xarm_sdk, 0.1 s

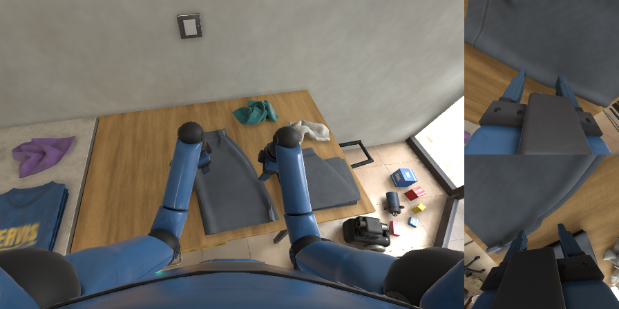R 489 -123 886, 7 17 -98, 99 -13 5, 65. L 510 118 897, 13 0 -99, -86 -50 -11, 63. Base. Head 0 57. Camera 100 0 1599, 54 0 -84, 0 -100 0
right.set_servo_cartesian([488.9, -122.6, 886.3, 177.2, -10.5, 83.2])
right.set_gripper_position(587)
left.set_servo_cartesian([510.0, 118.3, 897.3, -173.5, -4.0, -59.9])
left.set_gripper_position(568)
base.move(0.0, 0.0, 0.0)
head.move(0.0, 57.2)

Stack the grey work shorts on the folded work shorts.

right.set_servo_cartesian([495.5, -114.5, 878.0, 177.6, -9.5, 91.6])
left.set_servo_cartesian([493.8, 125.4, 885.1, -175.9, -2.3, -67.3])
left.set_gripper_position(613)
head.move(-0.1, 57.2)
